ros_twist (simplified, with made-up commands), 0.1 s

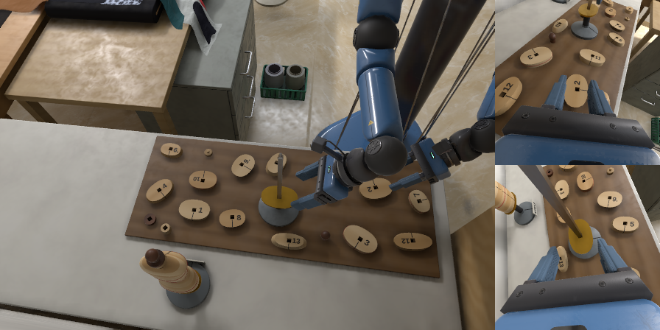R 655 -100 141, 31 -58 -75, -93 -34 -12, 72. L 483 70 80, 58 -60 -55, -73 -68 -2, 41. Base. Camera 982 17 891, -37 -30 -88, -53 84 -6

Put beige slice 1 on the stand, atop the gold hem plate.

right_twist: {linear: {x: 0.000, y: 0.000, z: 0.000}, angular: {x: 0.00, y: 0.00, z: 0.00}}
right_gripper: {position: 0.072}
left_twist: {linear: {x: 0.000, y: 0.000, z: 0.000}, angular: {x: 0.00, y: 0.00, z: 0.00}}
left_gripper: {position: 0.041}
cmd_vel: {linear: {x: 0.011, y: -0.034}, angular: {z: 0.08}}
